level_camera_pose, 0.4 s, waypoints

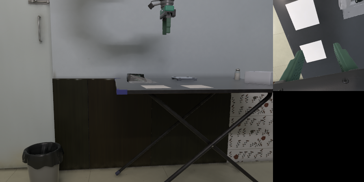R 157 -164 1178, 0 100 0, -14 0 99, 60. Base. Camera 874, 0 13 99, 100 -1 0
R539459544500600500486500599060 B500500500

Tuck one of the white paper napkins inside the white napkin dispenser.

R525494528500600500483500598060
